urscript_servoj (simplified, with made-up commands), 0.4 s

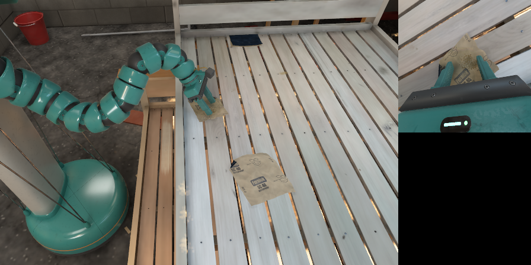R joints -35 14 29 25 36 -39 44, 737 -85 465, 50 -14 -85, -26 -96 0, 55. Torso joints 579. Camera 661 -841 1144, 3 68 -73, 100 -6 -1
servoj([-0.6102, 0.2361, 0.5086, 0.4382, 0.6217, -0.6766, 0.7656])
rq_move(128)
set_torso([0.579])

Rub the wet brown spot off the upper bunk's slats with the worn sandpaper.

servoj([-0.7838, 0.2787, 0.5142, 0.3367, 0.4602, -0.6229, 0.6012])
rq_move(127)
